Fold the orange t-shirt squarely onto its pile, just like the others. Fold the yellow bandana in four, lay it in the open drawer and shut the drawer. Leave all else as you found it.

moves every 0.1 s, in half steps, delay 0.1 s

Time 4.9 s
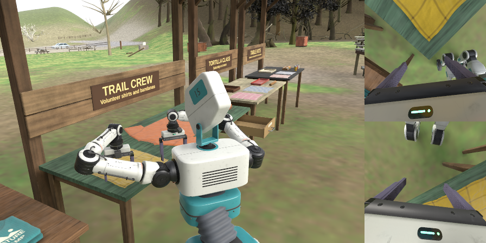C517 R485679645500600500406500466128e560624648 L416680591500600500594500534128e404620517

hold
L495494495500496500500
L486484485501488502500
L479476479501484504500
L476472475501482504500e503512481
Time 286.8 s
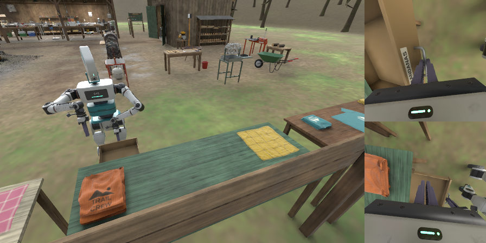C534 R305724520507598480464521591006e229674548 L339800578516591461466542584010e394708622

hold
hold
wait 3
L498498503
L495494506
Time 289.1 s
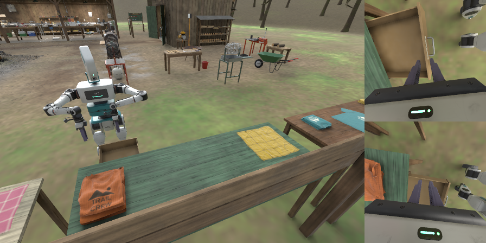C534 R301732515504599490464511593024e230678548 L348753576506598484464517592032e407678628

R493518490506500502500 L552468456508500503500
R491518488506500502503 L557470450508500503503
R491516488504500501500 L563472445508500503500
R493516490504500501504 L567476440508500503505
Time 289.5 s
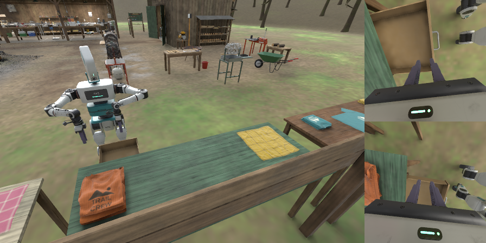C534 R300735513502600494464506593031e231679548 L360746566503600491464509593032e407675629

R491516488506500502500 L572480436506502502500e485484477
R491516488505502504500 L574484433506502502506e481490471
R493516490503500502500 L570488435506500502500e474498461
R494514491503500502503 L563494442506500499500e471502462
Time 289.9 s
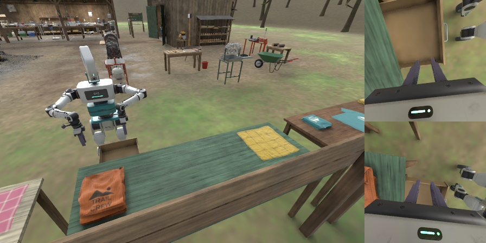C534 R298739510501600498465502594035e232681548 L376742552500600498465502594038e403674622

R495510494 L546498457503500500500e477500471
R497506498 L529500474
R498502499500500500500 L514500488
hold
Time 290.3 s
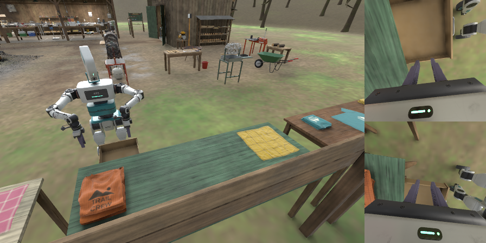C534 R297741509500600499465501594038e233681548 L385741544499600500465499594038e399674618

hold
hold
hold
hold
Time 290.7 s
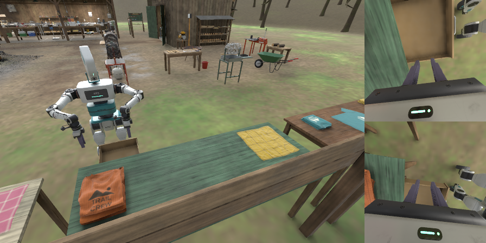C534 R297741509500600500465500594038e233681548 L385741544499600500465500594038e399674618

B500500501
B500500506
B500500513
B500500519
B500500525
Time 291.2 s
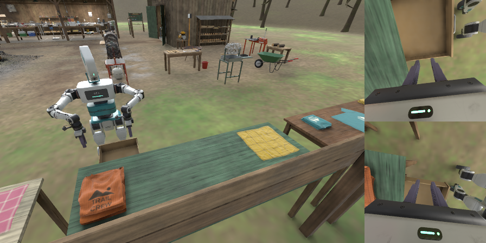C534 R302741510500600500461500592038e237681547 L389741547499600500461500592038e401674622

R503500500 L502500501 B500500532
B500500538
L503500502 B500500544
B500500549
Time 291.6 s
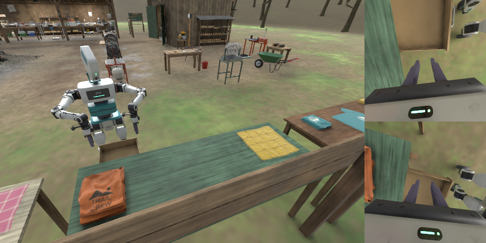C534 R320741513500600500451500587038e251681543 L401741561499600500451500587038e404674636

B500500554
R502500501 B500500559
B500500564
B500500567
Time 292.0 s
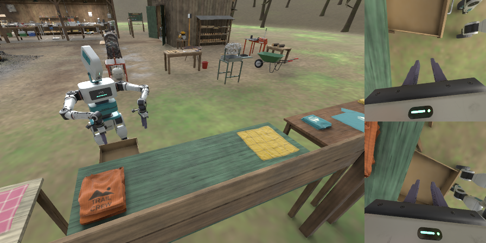C534 R345741523500600500436500577038e272681539 L417741585500600499436500577038e406674660

B500500571
B500500574
L500500503 B500500577
B500500579
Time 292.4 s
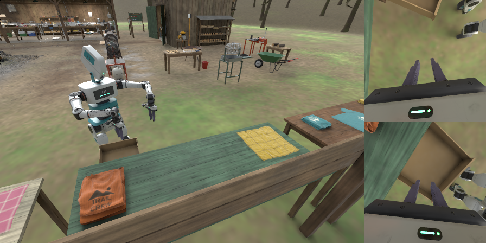C534 R374741542500600500420500560038e300681541 L430741618500600499420500560038e403674688

B500500581
L500500500 B500500582
B500500582
B500500582
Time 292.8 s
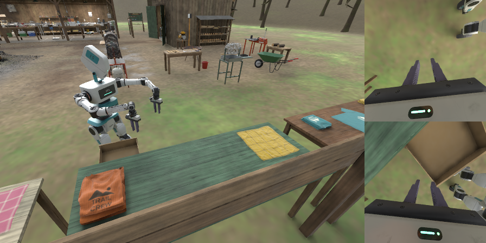C534 R401741569500600500408500538038e329681550 L436741657500600499408500538038e391674719

B500500582
B500500582
B500500580
B500500578
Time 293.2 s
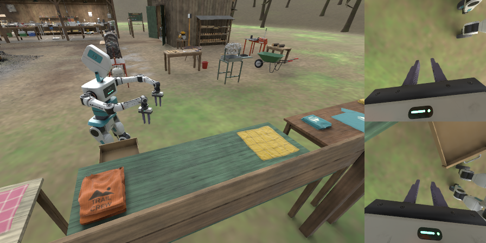C534 R419741603500600500401500514038e354681566 L431741697500600499401500514038e373674745

B500500575
B500500572
B500500569
B500500565
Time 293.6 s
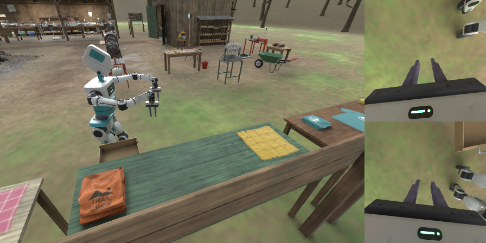C534 R428741636500600500400500491038e373681585 L418741730500600499400500491038e351674764

L501500498 B500500561
B500500556
B500500551
B500500546
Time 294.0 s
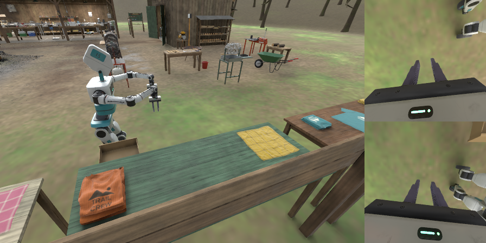C534 R430741662500600500404500474038e385681603 L404741753500600499404500474038e331674774

B500500541
B500500535
R501500498 L501500498 B500500528
B500500521
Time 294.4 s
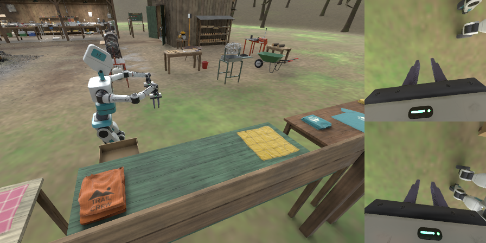C534 R429741679500600500407500463038e390681615 L393741766500600499407500463038e318674779

R500500497 B500500515
R500500497 L501500498 B500500509
hold
B503500500
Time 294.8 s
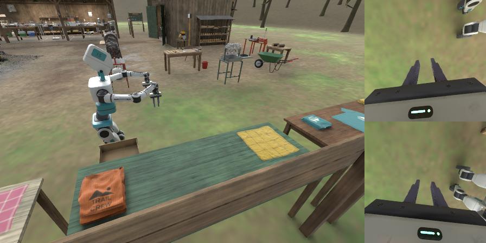C534 R428741683501600500408500460038e392681618 L389741770500600499408500460038e315674780

B507500500
B511500500
B516500500
B520500500
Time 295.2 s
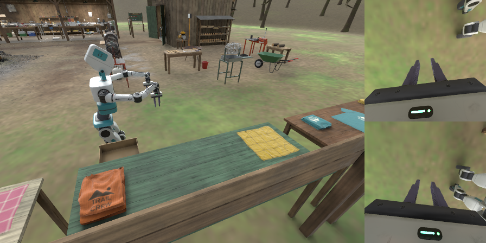C534 R432741685501600500408501460038e396681619 L394741771500600499408500460038e319674782

B524500500
B528500500
B532500500
B536500500
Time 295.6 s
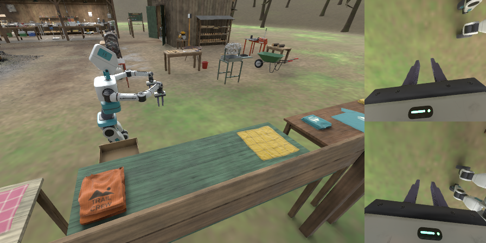C534 R444741690501600500408501460038e407681624 L405741776500600499408500460038e330674787

B540500500
B543500500
B546500500
B549500500
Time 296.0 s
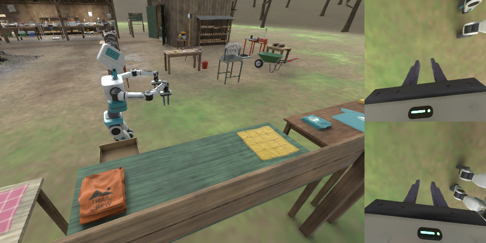C534 R461741697501600500408501460038e425681632 L423741784500600499408500460038e348674794

B553500500
B556500500
B558500499
B561500499
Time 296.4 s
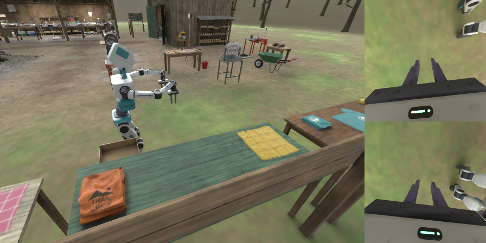C534 R484741707501600500408500460038e447681641 L445741793500600499408500460038e371674804

B563500500
B565500500
B567500500
B569500500
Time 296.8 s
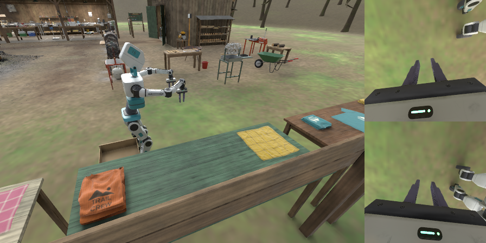C534 R510741718501600500408501460038e474681653 L472741805500600499408500460038e397674816

B571500500
B572500500
B572500499
B573500499
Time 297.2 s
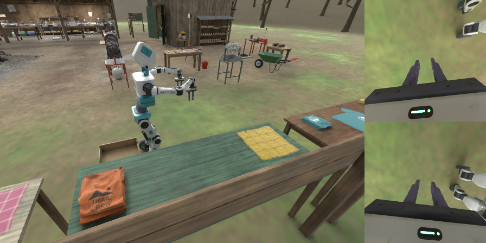C534 R540741731500600500408500461038e503681665 L502741817500600499408500461038e427674828

B574500500
B574500500
B573500500
B573500500
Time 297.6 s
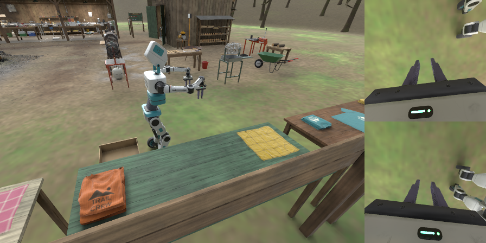C534 R570741744500600500408500461038e534681678 L532741830500600499408500461038e457674841

B573500500
B572500499
B571500499
B569500500
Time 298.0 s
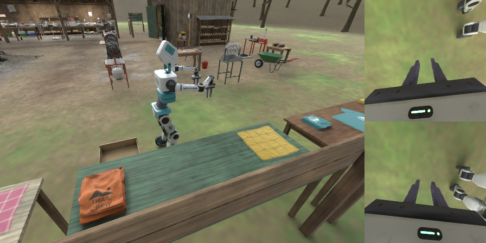C534 R600741756500600500408500461038e563681691 L562741843500600499408500461038e487674854

B568500500
B566500500
B564500500
B562500500
